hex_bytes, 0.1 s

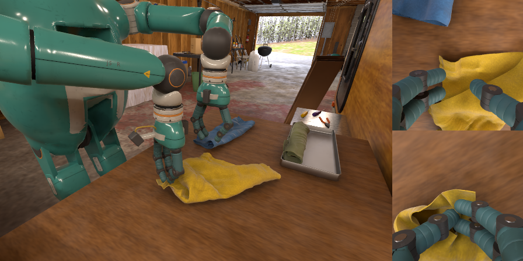R -53 303 406, -1 100 1, -58 -1 81, 0, tips 0 -7 145, 12 5 147, -12 2 146. L 48 250 527, 0 100 0, 85 0 -53, 26, tips 0 22 145, 12 -21 146, -12 -21 147. Base. Camera 1138, 1 41 91, 100 -3 0

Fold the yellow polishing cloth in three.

800800800800800800FF68008008008008008008008008007F480782E800800800D4A800800800800814807800800800800800800
